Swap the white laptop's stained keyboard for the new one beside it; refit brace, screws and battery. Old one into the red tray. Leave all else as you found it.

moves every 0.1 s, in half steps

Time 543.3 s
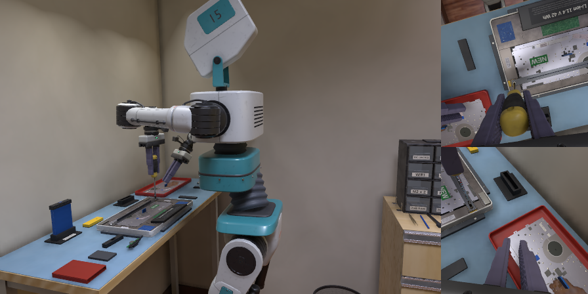C509 R429600635447579468449500586017e537533670 L424580597500600500447500415033e421512522

L498504500500614500500
L500504500500616502500
L500504500500608502500
L498504500500566500500
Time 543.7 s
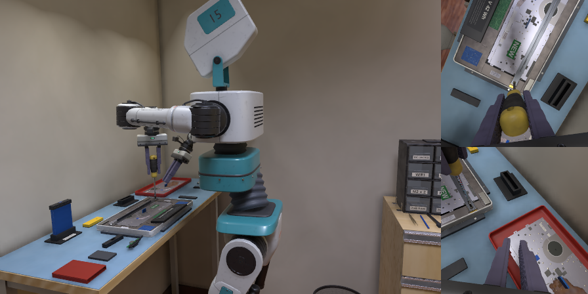C509 R429600635447579468449500586017e537533670 L424580597500600500402500478033e421512522

hold
L500502500500504500500
hold
hold
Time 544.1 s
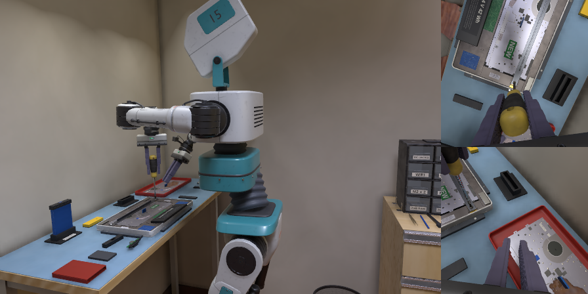C509 R429600635447579468449500586017e537533670 L424580597500600500402500482033e421512522

L500496500
L500490500500492500500
L500490500500452500500
L500496500500410500500
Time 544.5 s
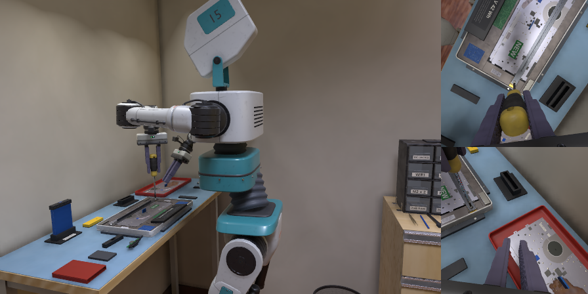C509 R429600635447579468449500586017e537533670 L424579597500600500409500458033e421512522

L500498500500392500500
L500498500500388500500
L500500500500386500500
L500500500500386500500
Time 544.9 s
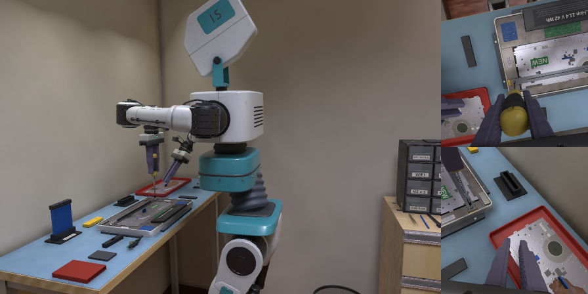C509 R429600635447579468449500586017e537533670 L424579597500600500473500404033e421511522

L502500500500388500500
L502500502500388500500
L500500502502386500500
L500500500502386500500
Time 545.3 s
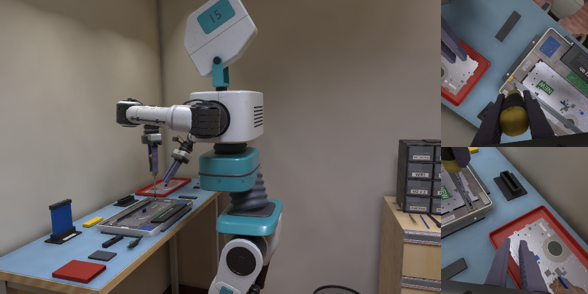C509 R429600635447579468449500586017e537533670 L424579597500600500556500417033e421510522

L500500500500388500500
L498498500500388500500
L500498502500386500500
L500500500500386500500
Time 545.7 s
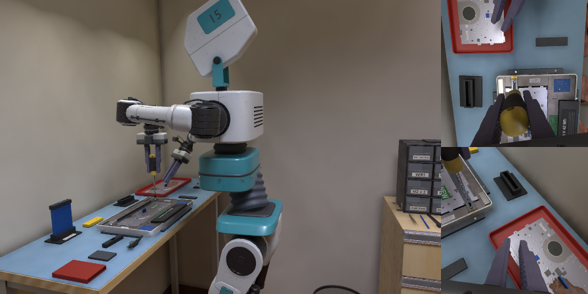C509 R429600635447579468449500586017e537533670 L424579598500600500599500489033e421509522

L500500500500386500500
L498500500500386500500
L498500500500388500500
L500500500500388500500
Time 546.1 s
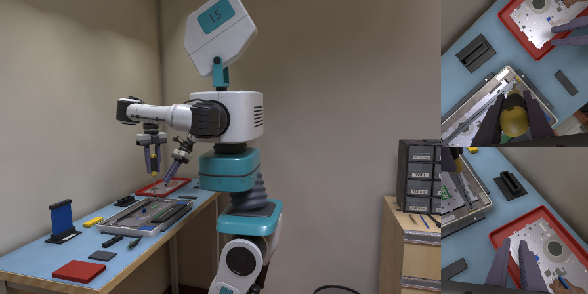C509 R429600635447579468449500586017e537533670 L423579597500600500572500569033e422508522

L500498500500386500500
L500498500500386500500
L500500500500388500500
L500502498500396500500
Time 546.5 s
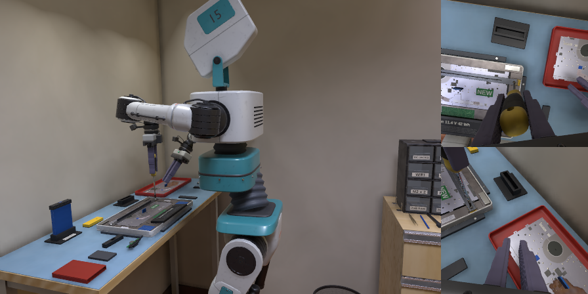C509 R429600635447579468449500586017e537533670 L423579597500600500495500600033e422507522

L500506498500434500500
L500512500500486500500
L500510502500544500500
L500504500500590500500
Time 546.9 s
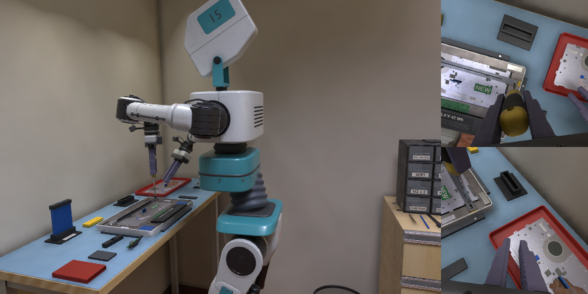C509 R429600635447579468449500586017e537533670 L423580597500600500500500600033e422507522

L500504500500610500500
L500504500500616500500
L500504500500616500500
L500504500500616500500
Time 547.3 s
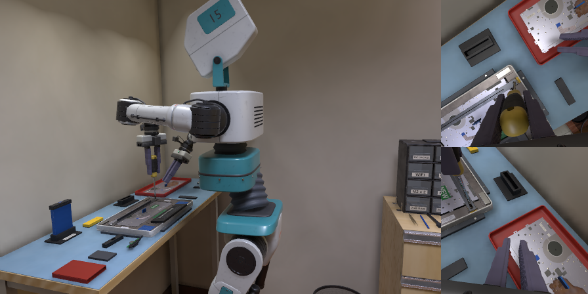C509 R429600635447579468449500586017e537533670 L424580597500600500576500565033e422509522

L500504500500616500500
L500504500500614500500
L502504500500614500500
L500504500500616500500
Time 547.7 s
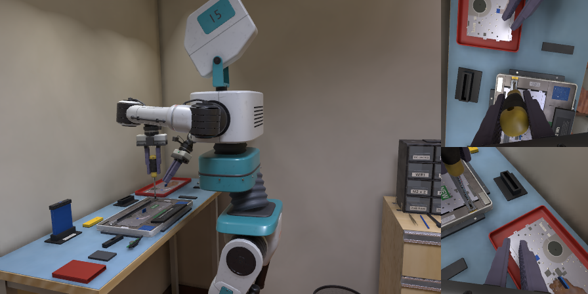C509 R429600635447579468449500586017e537533670 L424580597500600500599500484033e421510522

L500504498500616500500
L500504498500616500500
L500504498500616500500
L500504498500614500500
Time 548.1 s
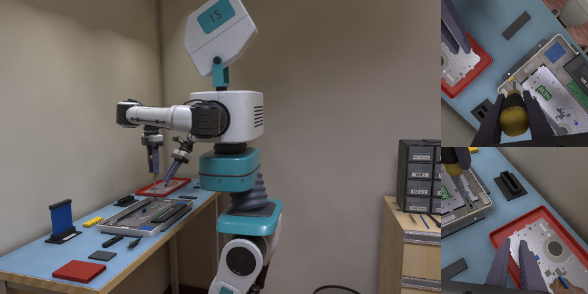C509 R429600635447579468449500586017e537533670 L424580597500600500551500414033e421511522

L500504498500614500500
L500504500500616500500
L498504500500616500500
L498504500500616500500
